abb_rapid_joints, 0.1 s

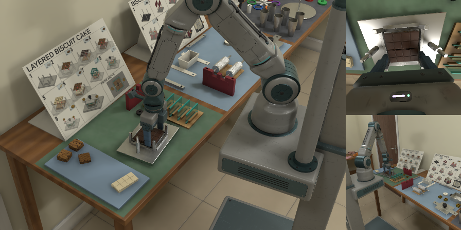R joints -21 36 -1 126 2 18 19, 435 138 846, 0 0 -100, -1 -100 0, 87. Torso joints 555. Base. Camera -145 1244 1982, 32 -70 -64, -91 -42 1
MoveAbsJ [-20.9,36.0,-0.9,125.8,1.8,18.1,19.2], vmax, fine, tool0;
g_MoveTo 86.7;
Set_torso [554.6];
Set_base [0.0,0.0,0.0];

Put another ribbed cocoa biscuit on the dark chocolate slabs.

MoveAbsJ [-20.9,35.8,-0.9,125.8,1.8,18.3,19.2], vmax, fine, tool0;
g_MoveTo 95.7;
Set_base [0.1,0.0,0.0];
